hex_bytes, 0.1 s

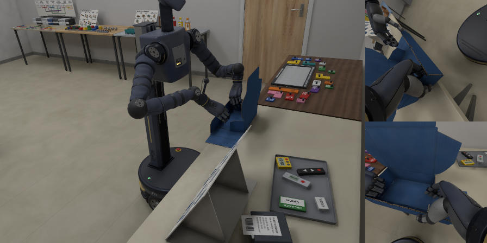R 166 714 1368, 24 81 54, 85 9 -52, 64, tips 15 9 125, 21 86 126, 4 89 125, -12 88 122, -28 91 108. L 290 761 1564, 29 96 2, 55 -19 81, 12, tips 15 -33 124, 21 -62 125, 4 -59 124, -12 -57 121, -27 -59 110. Base. Camera 1543, -3 48 88, 100 6 0

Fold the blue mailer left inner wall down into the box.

85A8137DA8247AB77868D8008008008008488057FF8128048008258018037C7808800800800800800800FF0800800800800800800800800800800800800800800800800800800
